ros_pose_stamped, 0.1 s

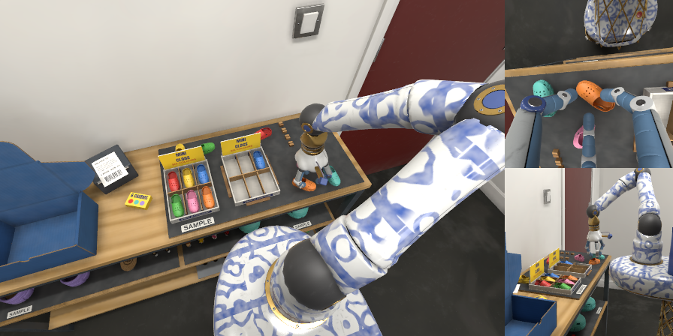R 348 -164 63, -8 -11 -99, 59 80 -13, 39, tips 0 -28 147, 24 14 146, -24 14 146. Base. Head -17 56. Camera 8 130 732, 53 -16 -83, -29 -96 0
pose: {position: {x: 0.3476, y: -0.1638, z: 0.0629}, orientation: {x: -0.311, y: -0.948, z: 0.065, w: 0.019}}
gripper: {position: 0.0393}
thumb: {thumb_x: 0.0000, thumb_y: -0.0275, thumb_z: 0.1467}
index: {index_x: 0.0238, index_y: 0.0138, index_z: 0.1463}
middle: {middle_x: -0.0242, middle_y: 0.0140, middle_z: 0.1465}
base: {forward: 0.0000, left: 0.0000, turn_left: 0.000}
head: {pan: -0.299, tilt: 0.978}

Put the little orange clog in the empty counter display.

pose: {position: {x: 0.3476, y: -0.1638, z: 0.0497}, orientation: {x: -0.312, y: -0.948, z: 0.064, w: 0.019}}
gripper: {position: 0.0287}
thumb: {thumb_x: 0.0000, thumb_y: -0.0225, thumb_z: 0.1467}
index: {index_x: 0.0168, index_y: 0.0098, index_z: 0.1463}
middle: {middle_x: -0.0172, middle_y: 0.0100, middle_z: 0.1464}
